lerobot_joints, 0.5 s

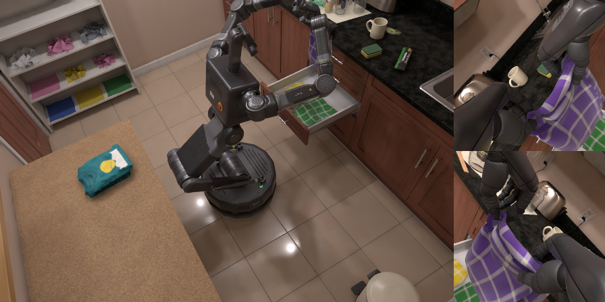R joints 107 17 -58 82 64 -85 32, 612 -1 1068, 14 8 -99, 88 45 16, 0, tips 19 39 125, 22 55 127, 3 52 126, -12 46 121, -28 49 109. L joints 125 36 -83 85 88 -70 26, 613 114 1090, 15 -7 -99, -88 44 -17, 0, tips 16 -44 122, 22 -58 125, 4 -55 124, -12 -51 122, -28 -53 109. Torso joints 163. Base. Camera -450 -1237 2229, 19 58 -80, 89 -44 -11
{"right_j1.pos": 106.9, "right_j2.pos": 16.7, "right_j3.pos": -58.1, "right_j4.pos": 81.9, "right_j5.pos": 63.6, "right_j6.pos": -85.5, "right_j7.pos": 32.2, "right_grip.pos": 0, "right_thumb_x.pos": 19.5, "right_thumb_y.pos": 38.6, "right_thumb_z.pos": 125.5, "right_index_x.pos": 22.1, "right_index_y.pos": 55.4, "right_index_z.pos": 126.7, "right_middle_x.pos": 3.4, "right_middle_y.pos": 52.4, "right_middle_z.pos": 126.3, "right_ring_x.pos": -12.4, "right_ring_y.pos": 46.0, "right_ring_z.pos": 120.8, "right_little_x.pos": -27.7, "right_little_y.pos": 48.9, "right_little_z.pos": 109.0, "left_j1.pos": 124.9, "left_j2.pos": 36.0, "left_j3.pos": -82.8, "left_j4.pos": 84.7, "left_j5.pos": 87.9, "left_j6.pos": -70.2, "left_j7.pos": 26.4, "left_grip.pos": 0, "left_thumb_x.pos": 15.5, "left_thumb_y.pos": -44.0, "left_thumb_z.pos": 122.4, "left_index_x.pos": 21.5, "left_index_y.pos": -58.2, "left_index_z.pos": 125.4, "left_middle_x.pos": 4.1, "left_middle_y.pos": -54.8, "left_middle_z.pos": 124.4, "left_ring_x.pos": -12.5, "left_ring_y.pos": -51.4, "left_ring_z.pos": 121.6, "left_little_x.pos": -27.7, "left_little_y.pos": -53.5, "left_little_z.pos": 109.3, "t1.pos": 163.3, "forward.pos": 0.0, "left.pos": 0.0, "turn_left.pos": 0.0}

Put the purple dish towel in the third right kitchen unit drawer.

{"right_j1.pos": 108.5, "right_j2.pos": 15.1, "right_j3.pos": -50.8, "right_j4.pos": 86.8, "right_j5.pos": 59.2, "right_j6.pos": -92.7, "right_j7.pos": 33.2, "right_grip.pos": 0, "right_thumb_x.pos": 17.3, "right_thumb_y.pos": 64.5, "right_thumb_z.pos": 114.7, "right_index_x.pos": 20.1, "right_index_y.pos": 40.4, "right_index_z.pos": 120.7, "right_middle_x.pos": 4.7, "right_middle_y.pos": 45.8, "right_middle_z.pos": 122.5, "right_ring_x.pos": -12.1, "right_ring_y.pos": 45.0, "right_ring_z.pos": 120.4, "right_little_x.pos": -27.7, "right_little_y.pos": 48.9, "right_little_z.pos": 108.9, "left_j1.pos": 122.7, "left_j2.pos": 36.2, "left_j3.pos": -68.9, "left_j4.pos": 89.5, "left_j5.pos": 81.2, "left_j6.pos": -79.8, "left_j7.pos": 28.9, "left_grip.pos": 0, "left_thumb_x.pos": 17.3, "left_thumb_y.pos": -58.9, "left_thumb_z.pos": 115.6, "left_index_x.pos": 20.3, "left_index_y.pos": -45.7, "left_index_z.pos": 120.7, "left_middle_x.pos": 4.4, "left_middle_y.pos": -50.7, "left_middle_z.pos": 122.4, "left_ring_x.pos": -12.5, "left_ring_y.pos": -51.3, "left_ring_z.pos": 121.6, "left_little_x.pos": -27.7, "left_little_y.pos": -53.5, "left_little_z.pos": 109.3, "t1.pos": 111.6, "forward.pos": 0.1, "left.pos": 0.2, "turn_left.pos": 0.0}
